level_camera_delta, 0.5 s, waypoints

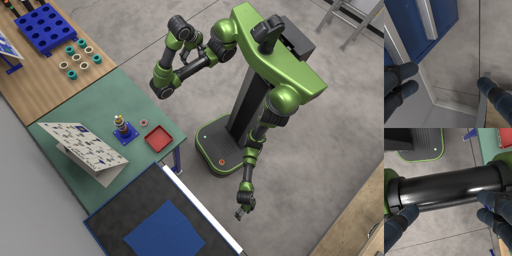R 30 953 789, 0 100 0, -86 0 -51, 65, tips 0 -42 146, 12 40 147, -12 40 147. L 361 1586 110, -11 88 -47, 84 33 43, 66, tips 0 42 146, 12 -41 147, -12 -41 147. Base. Camera 2257, 2 92 40, 100 -3 0

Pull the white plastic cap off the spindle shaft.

R501499501500500500465t500517499i500485499m500485499 L501500501500500500469t500478497i500520498m500520498 B500500500
